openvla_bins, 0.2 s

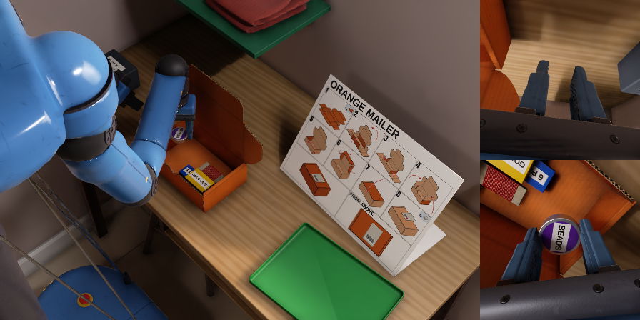R -159 -71 1684, 0 62 78, -100 -1 1, 45. L -287 -157 1729, 36 27 89, -69 -57 45, 28. Base. Camera 1381, 0 -63 -78

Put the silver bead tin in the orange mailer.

128 146 151 128 128 128 96 128 128 128 128 128 128 75 128 128 128
